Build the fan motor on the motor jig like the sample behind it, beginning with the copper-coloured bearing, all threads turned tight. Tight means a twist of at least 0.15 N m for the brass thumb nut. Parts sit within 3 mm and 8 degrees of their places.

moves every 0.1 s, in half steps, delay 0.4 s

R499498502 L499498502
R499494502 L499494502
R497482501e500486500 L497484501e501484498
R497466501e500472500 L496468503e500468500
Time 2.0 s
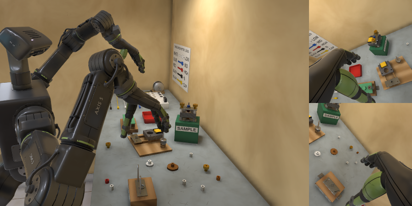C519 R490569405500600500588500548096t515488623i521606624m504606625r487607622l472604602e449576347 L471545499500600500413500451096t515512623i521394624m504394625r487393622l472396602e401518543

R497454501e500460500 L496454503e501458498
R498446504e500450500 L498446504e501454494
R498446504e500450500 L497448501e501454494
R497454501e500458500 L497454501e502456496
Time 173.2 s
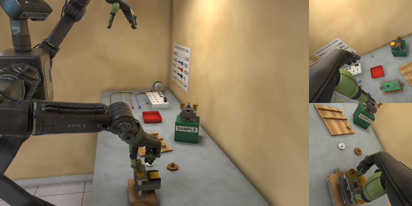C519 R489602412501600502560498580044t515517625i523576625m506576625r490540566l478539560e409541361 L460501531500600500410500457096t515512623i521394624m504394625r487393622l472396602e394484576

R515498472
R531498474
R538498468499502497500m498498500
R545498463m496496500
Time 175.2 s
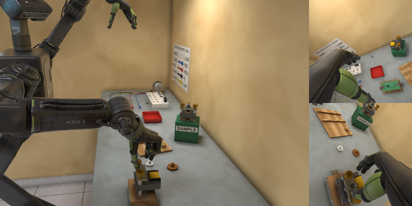C519 R490598412502600502560497580044t515517625i524576625m506576626r490540566l478539560e408541361 L460501531500600500410500457096t515512623i521394624m504394625r487393622l472396602e394484576

R497498501t500499500i499502500m500499499
Rt500493501i498509502m499490495
Rt500483501i495519501m499477480
Rt500475499i494522499m499470462
Rt500478498i494520497m500479457
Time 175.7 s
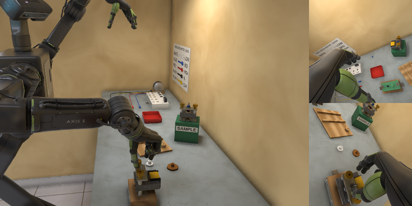C519 R490598412502600502560497580044t515517625i524576625m506576626r490540566l478539560e408541361 L460501531500600500410500457096t515512623i521394624m504394625r487393622l472396602e394484576

Ri498512497
Rt500494498i497506498m501499488
Rm501500496
hold
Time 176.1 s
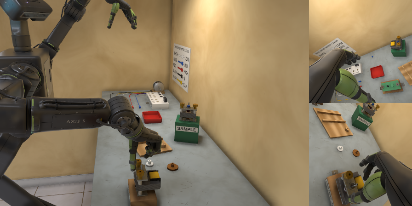C519 R490598412502600502560497580060t515497625i519597626m505548596r490540566l478539560e408541361 L460501531500600500410500457096t515512623i521394624m504394625r487393622l472396602e394484576

hold
R494492506500478500500t500504501i500496501
R491486511501456498500t500516501i500482499
R490488515504446497500t500518498i500482498
R490494515503444499500t500515495i500485492
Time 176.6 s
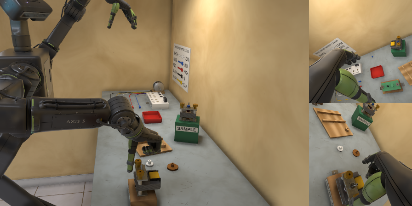C519 R490598412502600502560497580072t515488623i515606623m506544575r490540566l478539560e408541361 L460501531500600500410500457096t515512623i521394624m504394625r487393622l472396602e394484576

R488498514503452499500t501512487i501487484
R489498512503466499500t501510485i501489486
R492496507500482500500t501511488i501490491
R495496504t501512494i501491498
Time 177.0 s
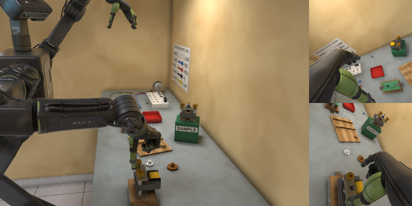C519 R489596413502600504538496592050t515501624i515590623m506544575r490540566l478539560e412543362 L460501531500600500410500457096t515512623i521394624m504394625r487393622l472396602e394484576

Rt500502498i500500499m500500499
Rt500504499i500497499m500500497r500501498l501501498
Ri500498500m500499500r500501500l501500500
Rr500500501
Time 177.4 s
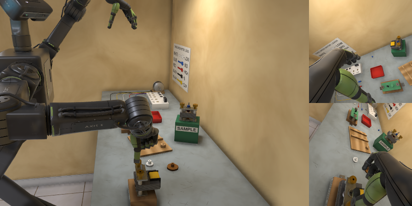C519 R487596416501600506512494599028t516516608i516575608m506544575r490540566l478539560e417546363 L460501531500600500410499457096t515512623i521394624m504394625r487393622l472396602e394484577

Rt501503500l500500501
Rt501501500i500499500m500501500r500499500
Rt501502500m500501500r500501500
Ri500498500m500500499r500500499
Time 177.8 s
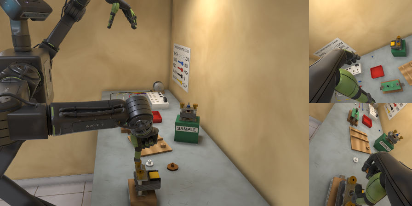C519 R487596416501600505512495599020t516522606i517571607m506544573r490540565l479539559e417546363 L460501531500600500410500457096t515512623i521394624m504394625r487393622l472396602e394484577

Rt500499500i500500501m499500500r500501500
Rt500500501
R496502503500504500500i500501500m500500501
R495510504500512500500t500501500
R495520504500516500500
R496528503501514498500r500499500
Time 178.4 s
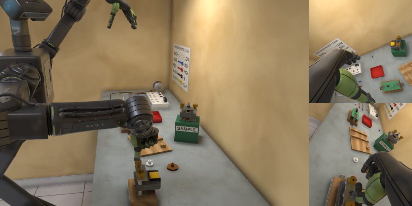C519 R487596416500600505512495599015t517525606i517568608m506543574r490540566l479539559e417546363 L460501531500600500410500457096t515512623i521394624m504394625r487393622l472396602e394484577

R496532503
R497532501
R499524502
hold
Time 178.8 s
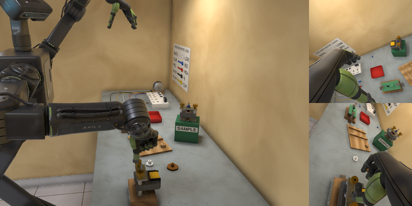C519 R487599416501600505519495598015t517526607i517569608m506543575r490541566l479539560e416545363 L460501531500600500410500457096t515512623i521394624m504394625r487393622l472396602e394484577

hold
hold
hold
hold
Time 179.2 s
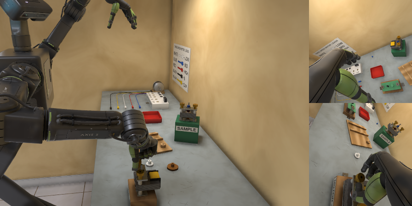C519 R487606416501600506522494597015t517526606i517569608m506543575r490540566l479539560e416545363 L460501531500600500410500457096t515512623i521394624m504394625r487393622l472396602e394484576

Rt500505500i500495500
hold
Ri500495500
Rt500499500i500495500
Rt500497500i501495500
Ri501495500
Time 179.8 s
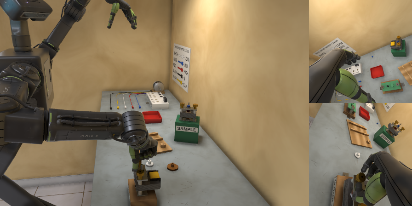C519 R487606416501600506522494597014t517526606i517568608m506543575r490540566l479539560e416545363 L460501531500600500410500457096t515512623i521394624m504394625r487393622l472396602e394484577

Rt501503499i501496498m500500499
Rt501512495i502490493m500500497r500501498l500500498
Rt502519491i503484489r500500497
Rt502519491i503483489m500500497r500500497l501500497
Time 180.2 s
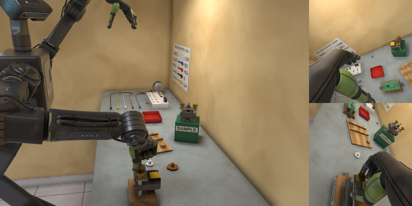C519 R487606416501600506522494597009t517528607i518562608m506543575r490540566l479539560e416545363 L460501531500600500410500457096t515512623i521394624m504394625r487393622l472396602e394484577

Rt502519491i503481489m500500497r500500497
R496496503t502519491i503481489m500500497r500500497l501501498
Rm500500497r500500497l501500498
Rm500500497r500500497l500500498
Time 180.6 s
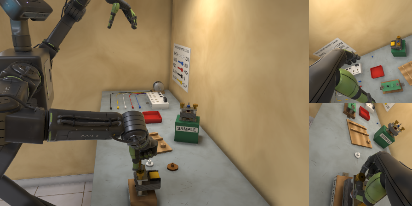C519 R487606416501600506522494597006t518531605i519560607m506544572r490540564l479539558e416546363 L460501531500600500410499457096t515512623i521394624m504394625r487393622l472396602e394484576

hold
R496498503500512500500m500500497r500501497l500500498
R496498503500530500500
R496498503500542500500m500500497l500501498
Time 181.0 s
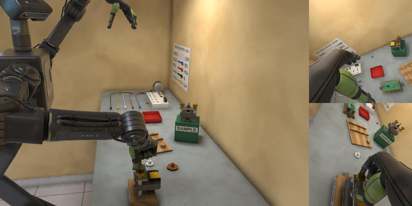C519 R487606416501600506522494597005t518532606i518560607m506544569r490540561l479540555e416545363 L460501531500600500410500457096t515512623i521394624m504394625r487393622l472396602e394484577

R496498503500546500500
R496496503500536500500m500501498r499501499
R499496502500518500500
Rm500501499l500501499
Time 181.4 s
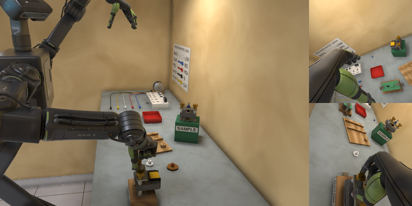C519 R487606416502600506532494595005t517532606i518560607m506544565r491541558l479540553e413544362 L460501531500600500410500457096t515512623i521394624m504394625r487393622l472396602e394484577

Rr500501499
hold
R499498502498514499500
R497498501498536499500t507518489r500501500
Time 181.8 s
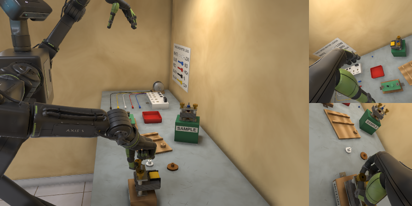C519 R486606416503600505554494584005t514532606i518560607m506544563r490541557l478541552e409541361 L460501531500600500410500457096t515512623i521394624m504394625r487393622l472396602e394484577

R497498501500540500500
hold
R499498502500506500500
hold
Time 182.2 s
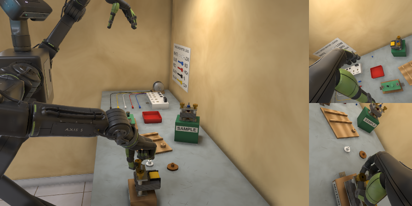C519 R486606416503600504560495580005t514532606i518560607m506545562r490542556l478542551e408540361 L460501531500600500410500457096t515512623i521394624m504394625r487393622l472396602e394484577

hold
R497498501500524500500e491498500
R497498501500544500500
R496498503500534500500
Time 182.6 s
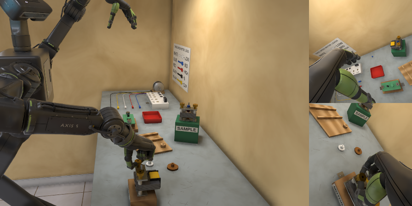C519 R486606416504600504570494571005t514532606i518560607m506545562r490543556l478542551e406538360 L460501531500600500410500457096t515512623i521394624m504394625r487393622l472396602e394484576

hold
hold
hold
R496498503499524502500t508518489i504482489
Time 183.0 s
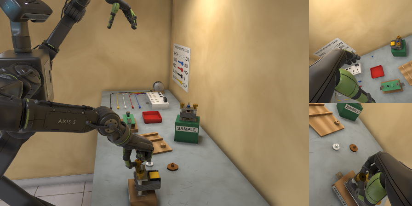C519 R486606416505600503582494557005t514532606i518560608m506545562r490543556l478542551e405537360 L460501531500600500410499457096t515512623i521394624m504394625r487393622l472396602e394485576

R496498503499544502500
R498498504498536499500
hold
hold
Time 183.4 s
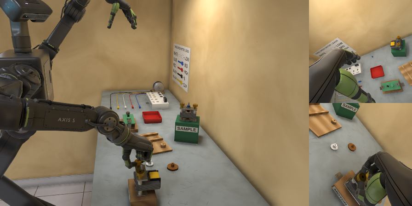C519 R486606416505600503584494554005t514532606i518560608m506545562r490543556l478542551e404537360 L460501531500600500410500457096t515512623i521394624m504394625r487393622l472396602e394485576

hold
R496500503500524500500
R496500503500544500500
R496498503500534500500
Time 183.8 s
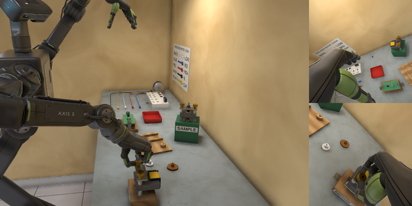C519 R486606416505600502593494536005t514532606i518561608m506545562r490543556l478542551e404537360 L460501531500600500410500457096t515512623i521394624m504394625r487393622l472396602e394485576

R499498502500514500500
hold
hold
R496500507500524500500
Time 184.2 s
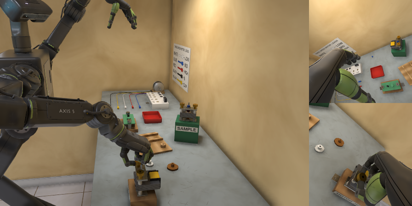C519 R486606416506600501598494519005t514533606i518561608m506545562r490543556l478542551e405538360 L460501531500600500410500457096t515512623i521394624m504394625r487393622l472396602e394485576

R495498509499544502500
R497498510500534500500
R497498510
hold
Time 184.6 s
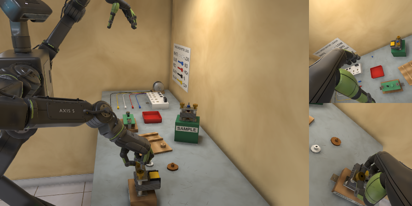C519 R486606415506600501599494514004t516533606i518560608m506545562r490543556l478542551e405538360 L460501530500600500410500457096t515512623i521394624m504394625r487393622l472396602e394485576

hold
Rt505509496i502490496
Rt500499500i500499500
Rt500498500i500502500
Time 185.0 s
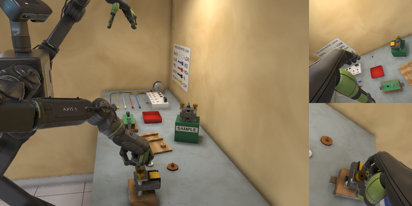C519 R486606415506600500600494495004t514533605i518560607m506545562r490543556l478542551e408541361 L460501530500600500410500457096t515512623i521394624m504394625r487393622l472396602e394485576

Rt500496499i499503499
Rt502493500i499506499m500499503r500499502l500499501
Rt504492500i499506499m500499507r500498504l501497503
Rt504495501m500499509r500499503l501498505
Rt503499501i500501501r500499506
R499498502499480502500i500500501m500500505l500500502
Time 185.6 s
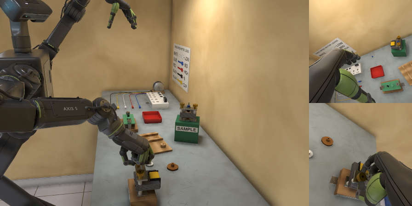C519 R486606416506600500600494495008t513531606i518564608m506545562r490543556l478542551e409541361 L460501531500600500410500457096t515512623i521394624m504394625r487393622l472396602e394485576

R500498504499446502500r500499505l500500502
R501496503500430500500t500501500r500500502
R499494502501434498500m500500501r500500502l500500502
R499496502501440498500
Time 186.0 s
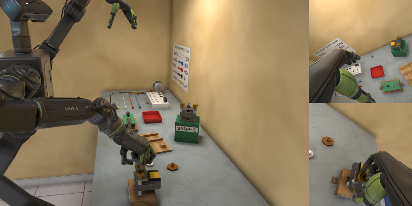C519 R486606416506600500600494495017t517524606i517569607m506543571r490541561l479539555e409541361 L460501531500600500410499457096t515512623i521394624m504394625r487393622l472396602e394485576

R500496500501442498500l500500502
R502496501501442498500l501500502
R499498502501442498500
R497498505501460498500
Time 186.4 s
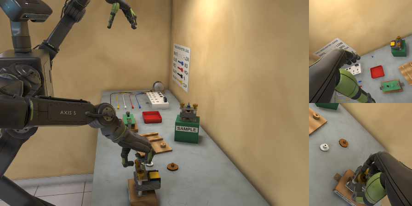C519 R486606416504600501593496537016t517525607i517569608m506543574r490540565l478539557e405537360 L460501531500600500410500457096t515512623i521394624m504394625r487393622l472396602e394485576

R497496505501492498500
R495496504500508500500
R495496502500508500500
hold
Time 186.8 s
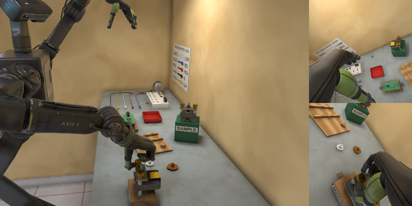C519 R487606416504600504569495572015t517525607i517569608m506543574r490540566l479539560e407538361 L460501531500600500410500457096t515512623i521394624m504394625r487393622l472396602e394485576

hold
hold
R499498502
hold
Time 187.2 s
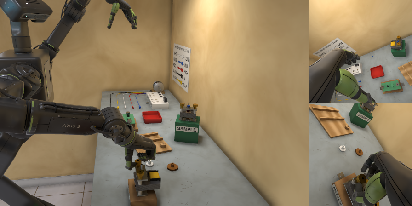C519 R487606417504600504568494573016t517525607i517569608m506543574r490540566l479539560e407538360 L460501531500600500410500457096t515512623i521394624m504394625r487393622l472396602e394485576

R498498499500504500500
R499498497499506502500
hold
R497498501498502499500
hold
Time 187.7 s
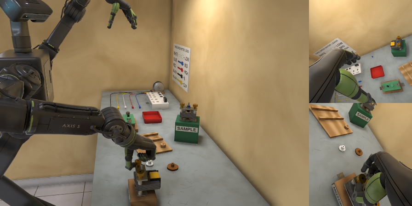C519 R487606416504600504569494573016t517525607i517569608m506543574r490540566l479539560e407538360 L460501531500600500410500457096t515512623i521394624m504394625r487393622l472396602e394485576

hold
Rt500505500i500495500
hold
Ri501495500
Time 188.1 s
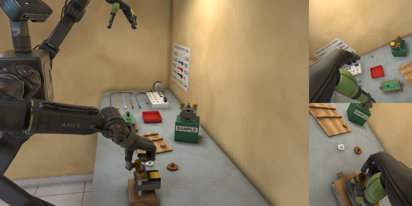C519 R487606416504600503571495571016t517525607i517569608m506543574r490540566l479539560e407538360 L460501531500600500410500457096t515512623i521394624m504394625r487393622l472396602e394485576

Rt500498500i501495500
Ri501495500
Ri500495500
Rt500503499i500496498
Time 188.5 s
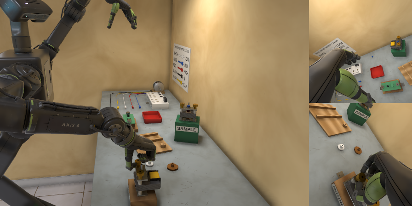C519 R487606416504600503571495571010t517529607i517565608m506543574r490540566l479539560e407538360 L460501531500600500410500457096t515512623i521394624m504394625r487393622l472396602e394485576

Rt501512495i502490493m500500497r500500498l500500498
Rt502519491i503484489r500500497l500500497
R497496501t503519491i504483489m500500497l501500497
Rt503520491i503481489m500500497r500500497l501501497
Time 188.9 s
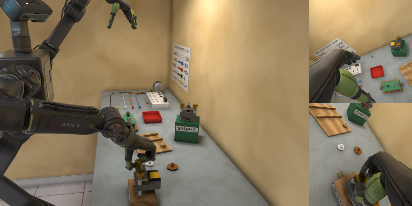C519 R487606416504600503571495571010t517526607i518561609m506543574r490540566l479539560e407538361 L460501531500600500410499457096t515512623i521394624m504394625r487393622l472396602e394485576

Rm500500497r500500497
Rt503519490m500500497l500500498
Rm500500497r500500497l500500498
hold
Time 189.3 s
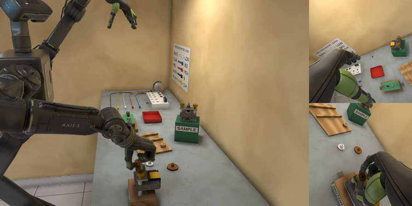C519 R487606416504600503571495571005t517531606i519560607m506543571r490540563l479539557e407538361 L460501531500600500410500457096t515512623i521394624m504394625r487393622l472396602e394485576

R498496504500504500500i504480487m500500497r500501497l500501498
R496498503500524500500
R495498504500544500500
R495498504500554500500i504481488m500501498r499501498l500501498
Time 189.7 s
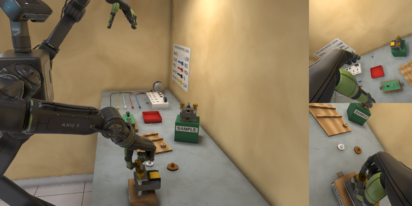C519 R487606416504600503571495571005t517531606i518560608m506544567r490540560l479540554e407538360 L460501531500600500410500457096t515512623i521394624m504394625r487393622l472396602e394485576

R495498504500556500500
R496496503500542500500
R498496504500520500500
Rt508518489r500501499
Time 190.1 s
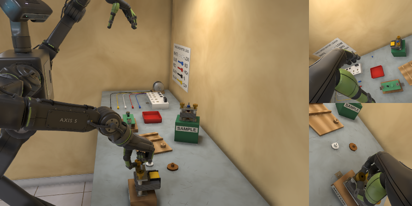C519 R487606415504600502584495554004t515532606i518560608m507544565r490541558l479541552e405536360 L460501531500600500410500457096t515512623i521394624m504394625r487393622l472396602e394485576

hold
hold
R499498502500516500500
R499498502500538500500
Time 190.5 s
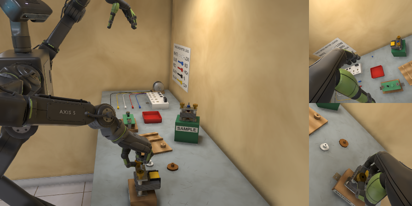C519 R486606416504600501594495533005t513532606i519560608m506545563r490542556l478541551e405536360 L460501531500600500410500457096t515512623i521394624m504394625r487393622l472396602e394485576

R499498502500538500500
R499498502498520499500
R500498500498508499500
Rt510518488i503482489r500501500
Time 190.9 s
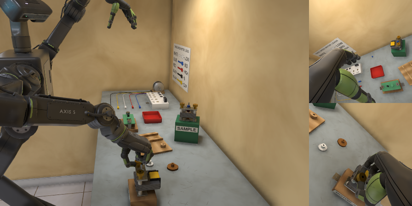C519 R486606416505600501597495526005t513532606i519560608m506545563r490542556l478541551e406536361 L460501531500600500410500457096t515512623i521394624m504394625r487393622l472396602e394485576

hold
Rt511518490i503482490
Rt506509496i501491496
Rt500499500i500499500r500499500
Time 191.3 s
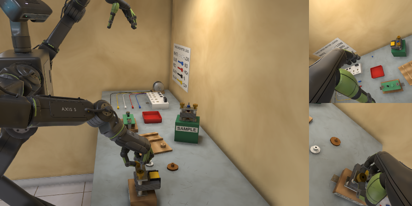C519 R486606416505600500599495513004t511532606i519559607m506545563r490542556l478541551e407538361 L460501531500600500410500457096t515512623i521394624m504394625r487393622l472396602e394485576

Rt500497501i500502500
Rt500495500i499504499
Rt502492501i499508499m500499503r500499502l500499501
R496498503t504492501i498508500m500500506r500499504l500499503
Rt505497499i498505500m500500506l501498506
Rt504501498i499501500m500500506r500499506
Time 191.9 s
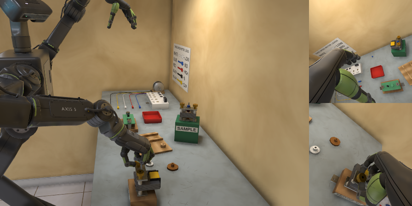C519 R487606415505600500599495512007t510530607i519562608m506545563r490542556l478541551e407538361 L460501531500600500410500457096t515512623i521394624m504394625r487393622l472396602e394485576

Rm500499505r500499505
Rt501502500m500499504r500499504l500500502
Rt501501500l500500502
Rr500500502
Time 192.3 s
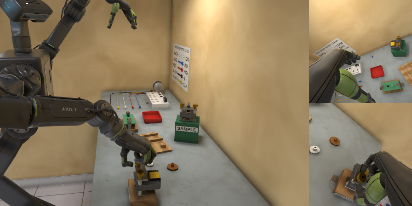C519 R487606415505600500599495512018t515523607i517569608m506544569r490541560l479540555e407538361 L460501531500600500410500457096t515512623i521394624m504394625r487393622l472396602e394485576

Rl500500502
R498478499500492500500
R500448496500480500500
R502446485500468500500
R502470471502458501500
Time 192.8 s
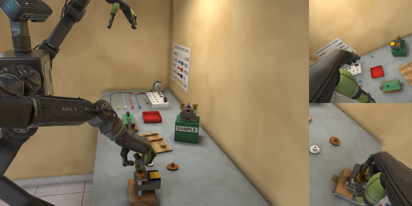C519 R487606415505600500599495512015t517526606i517569608m506543574r490540565l479539559e407538361 L460501531500600500410500457096t515512623i521394624m504394625r487393622l472396602e394485576

R504486463503454499500
R508492461501454498500
R508496461501452498500
R506502464501452498500e506536494
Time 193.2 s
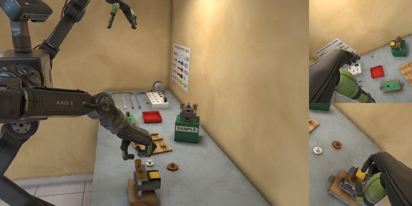C519 R487598413504600501596496529015t517526606i517569608m506543574r490540566l478539560e403534360 L460501531500600500410500457096t515512623i521394624m504394625r487393622l472396602e394485576

R506510473501460498500
R502516483500470500500
R498512492500482500500
hold
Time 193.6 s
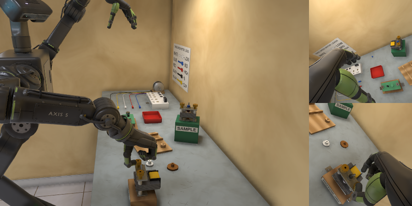C519 R489597404504600503580495559015t517525606i517569608m506543574r490540566l478539560e401532360 L460501531500600500410500457096t515512623i521394624m504394625r487393622l472396602e394485576

hold
R497498501
R497500501497502501500
R496502503497508501500
